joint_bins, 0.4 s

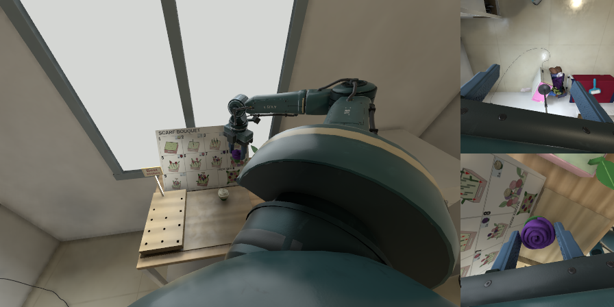R joints 67 96 -81 103 -91 76 109, 335 -520 218, 1 0 -100, -98 19 -1, 52. L joints 120 88 -88 133 114 -112 79, 268 337 419, 0 -1 -100, -48 88 -1, 110. Torso joints 475. Base. Head -57 40. Camera 76 -71 652, 42 -64 -64, -84 -55 0

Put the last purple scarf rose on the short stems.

151 155 117 97 142 140 80 97 128 128 128 128 127 129 128 255 129 128 128 128 128 128
